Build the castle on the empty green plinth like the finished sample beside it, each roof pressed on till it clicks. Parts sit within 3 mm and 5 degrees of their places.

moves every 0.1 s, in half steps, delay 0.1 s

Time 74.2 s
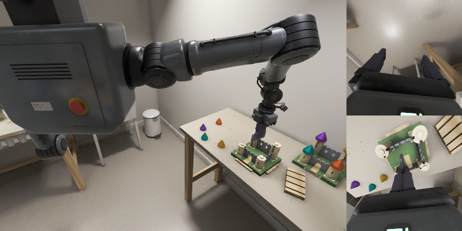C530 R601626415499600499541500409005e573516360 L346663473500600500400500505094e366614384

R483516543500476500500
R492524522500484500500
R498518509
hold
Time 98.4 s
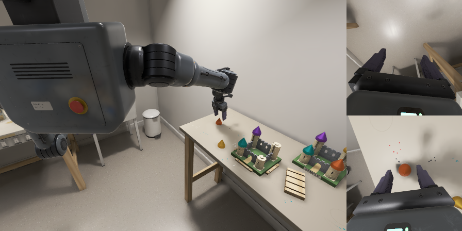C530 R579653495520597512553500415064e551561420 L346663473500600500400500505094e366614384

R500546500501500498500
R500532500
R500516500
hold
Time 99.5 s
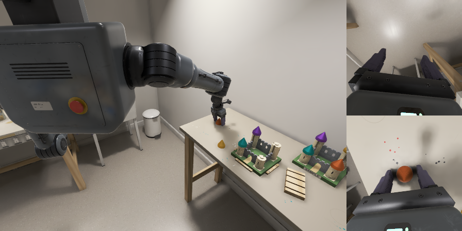C530 R579662495521597513553500415058e548564421 L346663473500600500400500505094e366614384

R500500500500500500460
R500500500500500500490
R500500500500500500490
R501496498500500500490
R504482493
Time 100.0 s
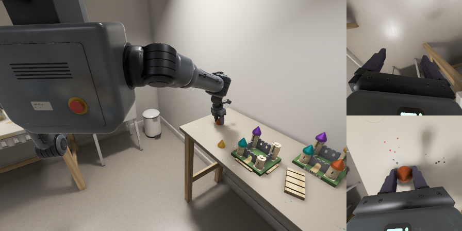C530 R579662495521597513553500415042e548564421 L346663473500600500400500505094e366614384

R505466481
R511460452
R517462426e567468420
R520464410
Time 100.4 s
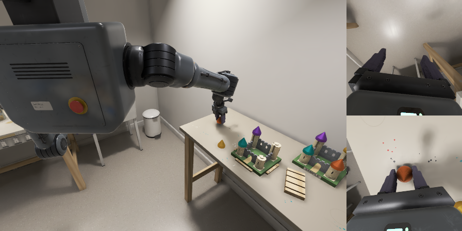C530 R580655488521597513553500415042e559559409 L346663473500600500400500505094e366614384

R520464404
R520464404
R521466406
R521466406
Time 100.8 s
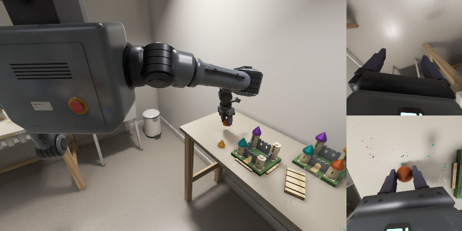C530 R584648470521597513553500415042e568551393 L346663473500600500400500505094e366614384

R521464406
R521464406
R521466406
R521466406
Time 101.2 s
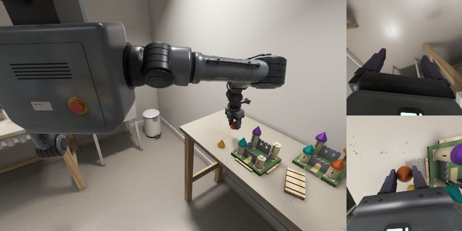C530 R590639447521597513553500415042e575532372 L346663473500600500400500505094e366614384

R520466407
R521468406
R523470404e485430440
R523474404e479432444
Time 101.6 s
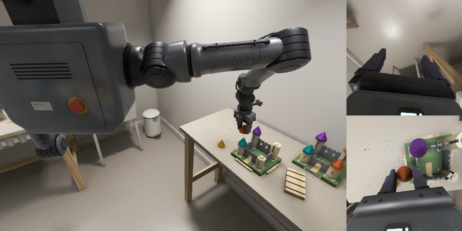C530 R595632426521597513553500415042e573515358 L346663473500600500400500505094e366614384

R520482404e477438452
R520490407e478450461
R518498416
R516510428
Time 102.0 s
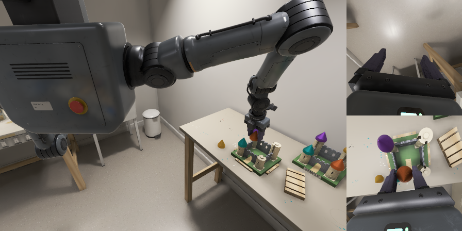C530 R599629407521597513553500415042e569505351 L346663473500600500400500505094e366614384

R514520439
R510532454
R508542468500502500500
R504542483
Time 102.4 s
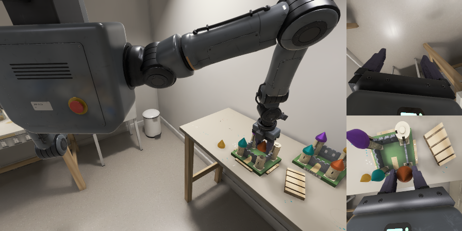C530 R602634393521597513553500415042e568504349 L346663473500600500400500505094e366614384

R501534493
R501518498
hold
hold
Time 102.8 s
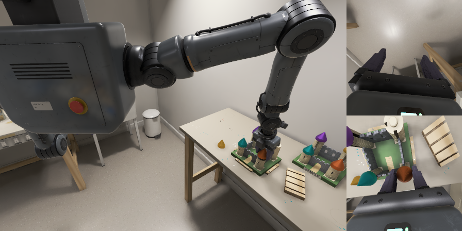C530 R602640391521597512552500415042e569507350 L346663473500600500400500505094e366614384

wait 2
R499506502
R499510502
R499512502
R500512500
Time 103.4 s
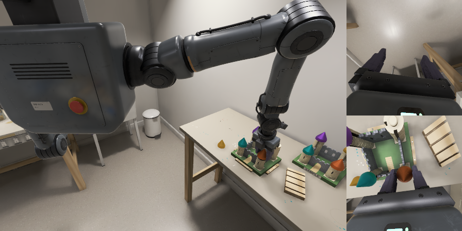C530 R602641391521597512552500415042e570508351 L346663473500600500400500505094e366614384

R500512500
R498514499
R498518499
R498522499
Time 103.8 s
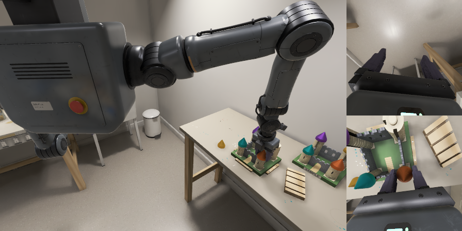C530 R602643391521597513552500415042e570509352 L347663473500600500400500505094e366614384

R498522499
R498520499
R497512497
R497504497
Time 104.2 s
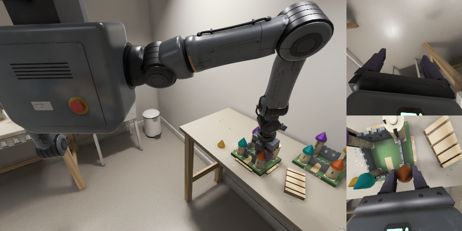C530 R603643392521597513553500415042e570509352 L347663473500600500400500505094e366614384

R498502499
R498502499499500502500
hold
hold
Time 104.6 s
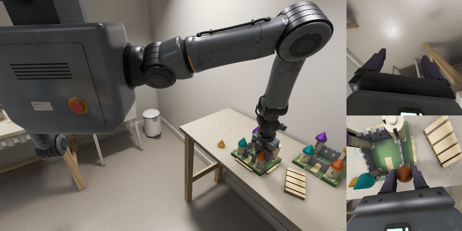C530 R602643391520597513552500415042e570509352 L346663473500600500400500505094e366614384

R498502499499500502522
hold
hold
hold
hold
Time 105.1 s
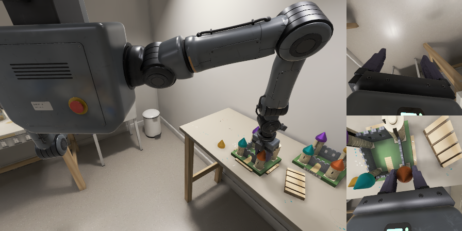C530 R602643391520597513552500415042e570509352 L346663473500600500400500505094e366614384

hold
hold
hold
R500488500
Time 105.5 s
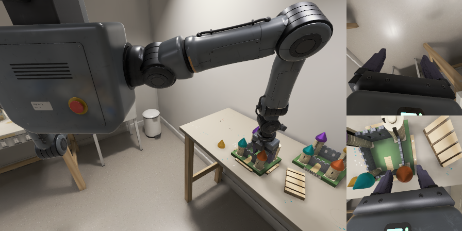C530 R602643391520597512552500415064e570509352 L346663473500600500400500505094e366614384

R500466500
R500444500e482462472
R502432501e477456468
R491438511499500502500
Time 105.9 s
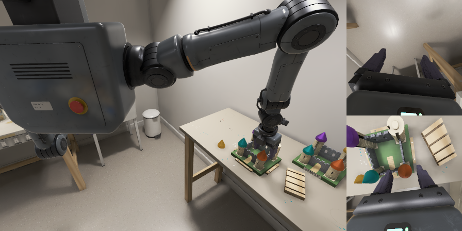C530 R602634391520597512552500415064e568504349 L346663473500600500400500505094e366614384

R476454529497500503500
R461472550496500507500
R446488567495500509500
R437500578495500509500
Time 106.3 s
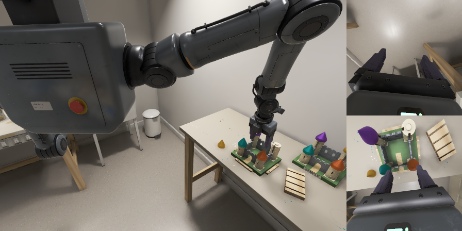C530 R596625399516598510552500415064e566499347 L346663473500600500400500505094e366614384

R436504580494500508500
R436508580494500508500
R437514578495500509500
R443522572495500509500
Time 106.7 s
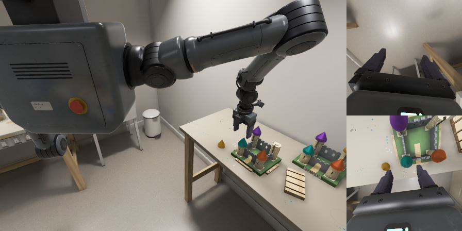C530 R580627419510599506552500415064e572511357 L346663473500600500400500505094e366614384

R446530565495498509500
R454540555496498507500
R463550545496500505500
R472558534496500505500
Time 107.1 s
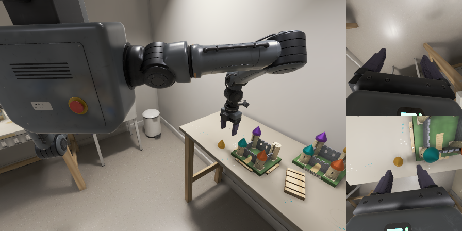C530 R570634430504600503553500415064e574522365 L346663473500600500400500505094e366614384

R481564523496500507500
R490558512
R495544503497500503500
R497528500
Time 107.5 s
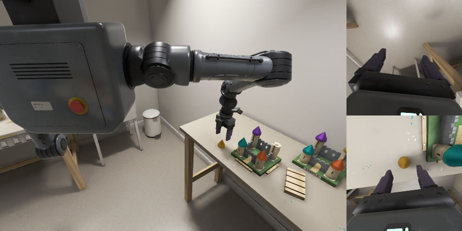C530 R566648434500600500553500415064e574537374 L346663473500600500400500505094e366614384

R500512500
hold
hold
hold
R500516500
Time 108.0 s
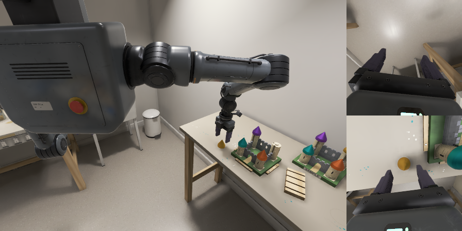C530 R566649434500600499553500415064e574538375 L346663473500600500400500505094e366614384

R502534501
R500548500
R500552500
R500544500
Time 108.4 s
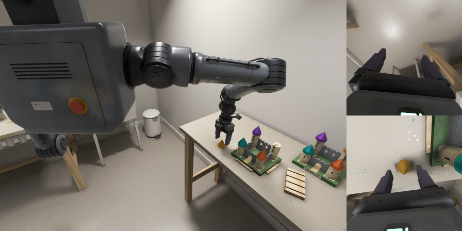C530 R567657434500600499553500415064e573544377 L346663473500600500400500505094e366614384

R500532500
R500516500
hold
hold
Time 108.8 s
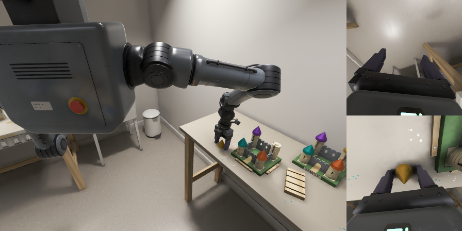C530 R566663435500600499553500415064e572546378 L346663473500600500400500505094e366614384

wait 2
R500500500502500501460
R500500500502500501460
R501500498500500500460
hold
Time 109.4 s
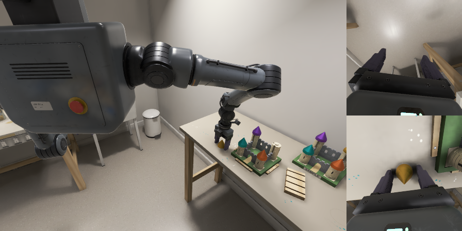C530 R567663435499600500553500415064e573546378 L346663473500600500400500505094e366614384

hold
R500500500500500500460
R500500500500500500460
R499500502500500500490
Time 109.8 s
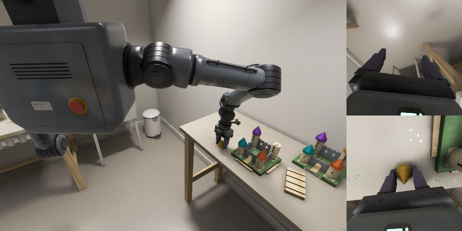C530 R567663434500600500553500415043e573546378 L346663473500600500400500505094e366614384

R500486500500500500490
R500462500500500500490
R504436498
R511416493
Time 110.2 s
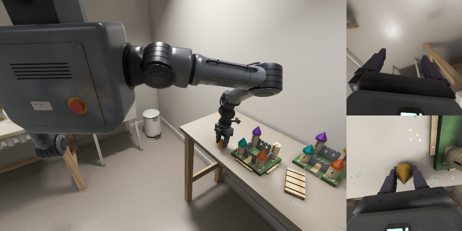C530 R567657434500600500553500415043e574541376 L346663473500600500400500505094e366614384

R518410491
R526416488
R534428484
R542438478
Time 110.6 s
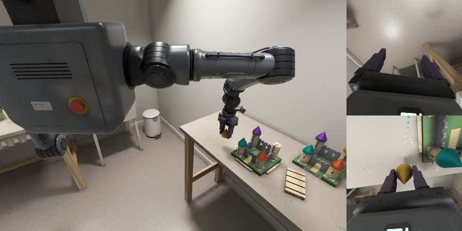C530 R570641433500600500553500415043e575531371 L346663473500600500400500505094e366614384

R550450474
R558462471e496466473
R568474465e496474471
R576484462e495476481
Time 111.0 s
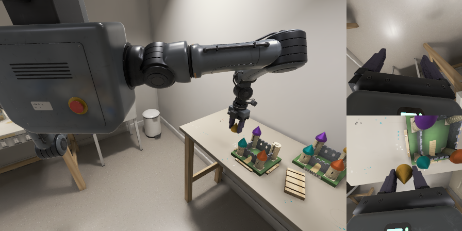C530 R583629426499600500553500415043e574520363 L346663473500600500400500505094e366614384

R583496457e496480489
R588504454e498490493
R592508452
R595510452
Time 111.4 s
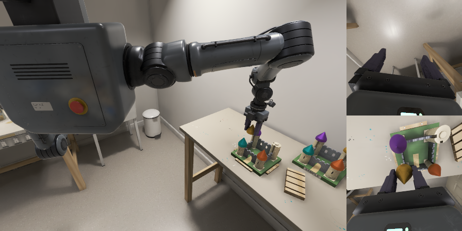C530 R602628417499600500553500415043e573517362 L346663473500600500400500505094e366614384

R591512453
R583512457
R564516467
R538522480
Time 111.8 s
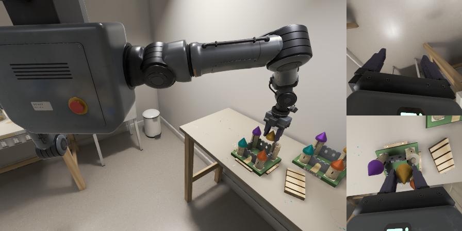C530 R619630408499600500553501415043e574520364 L346663473500600500400500505094e366614384

R518520491
R504510498
R500502500
hold
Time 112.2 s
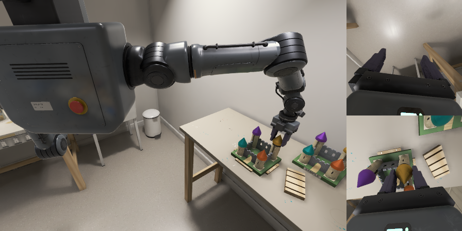C530 R624634405500600500553500415043e574524366 L346663473500600500400500505094e366614384

hold
R500504500
R500510500
R498512499
R500512500
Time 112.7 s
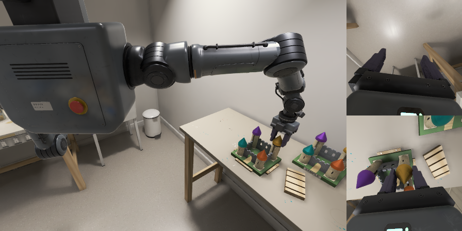C530 R624635405500600500553500415043e574525366 L346663473500600500400500505094e366614384

R500512500
R500514500
R499518502
R497522500
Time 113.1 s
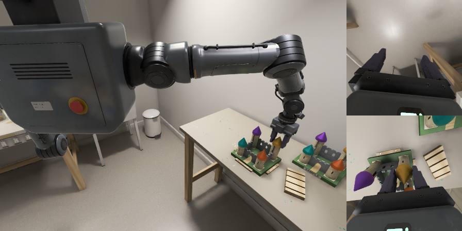C530 R625636405499600500553500415043e574526367 L347663473500600500400500505094e366614384

R496522499
hold
R494514498
R494506498
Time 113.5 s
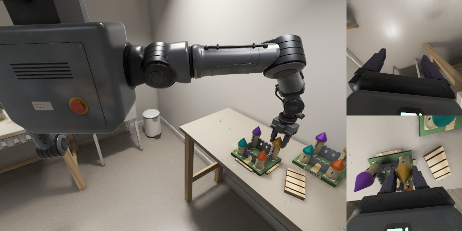C530 R625637405500600500553500415043e574526367 L347663473500600500400500505094e366614384

hold
hold
R498504499
hold
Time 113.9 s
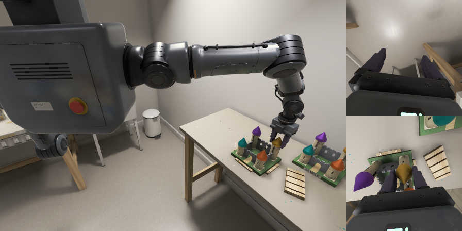C530 R625637405500600500553500415043e574525366 L346663473500600500400500505094e366614384

R498500499500500500500
hold
hold
R500500500
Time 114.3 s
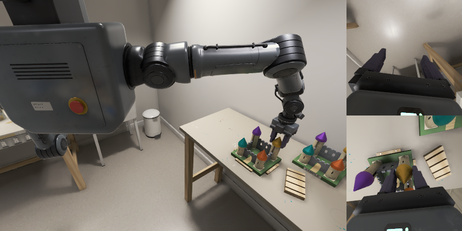C530 R625637405500600500553500415043e574525366 L346663473500600500400500505094e366614384

R500500500500500500521
hold
hold
hold
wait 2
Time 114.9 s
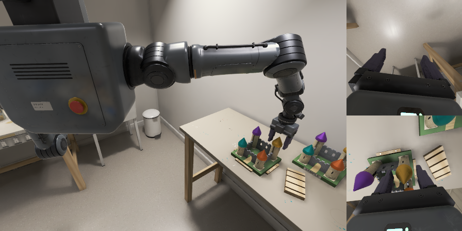C530 R625637405500600500553500415064e574525366 L346663473500600500400500505094e366614384

hold
R500482500499500502500
R500458500
R498436499
R494426498
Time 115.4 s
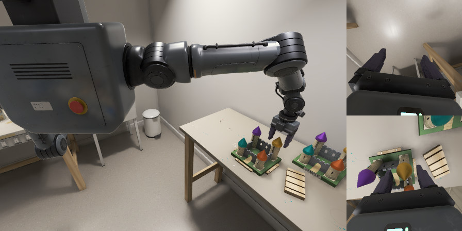C530 R624632405499600500553500415064e574523365 L346663473500600500400500505094e366614384

R474434484
R449448468
R425464453500500500500
R413476445
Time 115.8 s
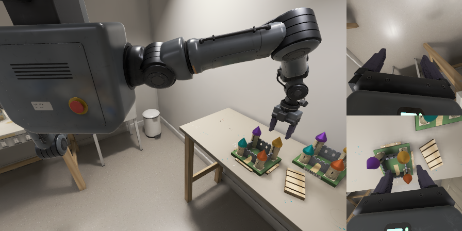C530 R617617400500600500553500415064e570505354 L346663473500600500400500505094e366614384

R407482443e463446432
R407484443e460454435
R411486447e459458443
R420490452
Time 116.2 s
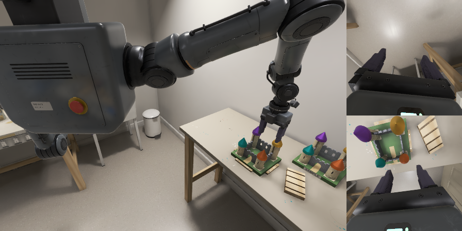C530 R596613387500600500553500415064e561494339 L346663473500600500400500505094e366614384

R441500464
R464512478
R482512490
hold
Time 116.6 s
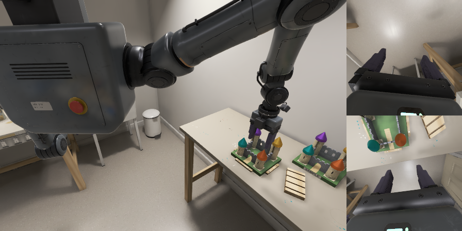C530 R585614381500600500553500415064e557491335 L346663473500600500400500505094e366614384

hold
hold
hold
hold
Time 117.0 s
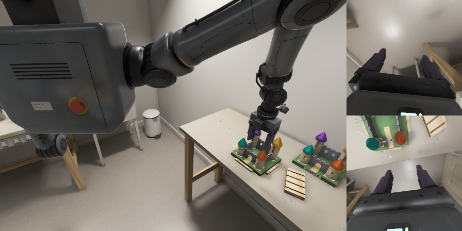C530 R585614380500600500553500415064e557491335 L346663473500600500400500505094e366614384

hold
hold
hold
hold
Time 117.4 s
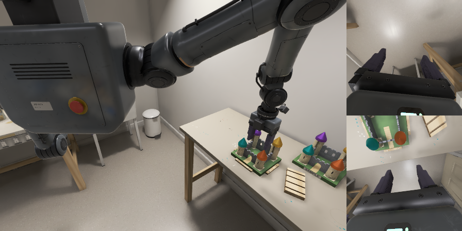C530 R585614381500600500553500415064e557491335 L346663473500600500400500505094e366614384

done
